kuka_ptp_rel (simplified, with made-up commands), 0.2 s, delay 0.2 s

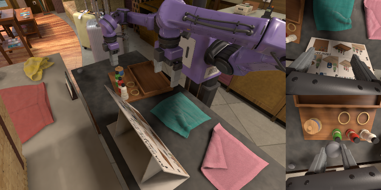R joints 91 66 101 125 -41 -123 98, 410 -232 189, 1 0 -100, -6 100 0, 39. L joints 153 55 60 124 93 114 -157, 350 190 323, 0 0 -100, 0 100 0, 94. Torso joints 738. Base. Camera 652 572 673, -34 -65 -68, -87 49 -2

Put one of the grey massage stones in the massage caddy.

R: PTP_REL {A1 -4.56, A2 -0.78, A3 -1.06, A4 2.92, A5 -6.89, A6 3.61, A7 0.90}
R: GRIP(37.4)
L: PTP_REL {A1 0.01, A2 -0.20, A3 0.11, A4 -0.24, A5 0.07, A6 0.15, A7 -0.10}
SET_torso({t1 -1.3})
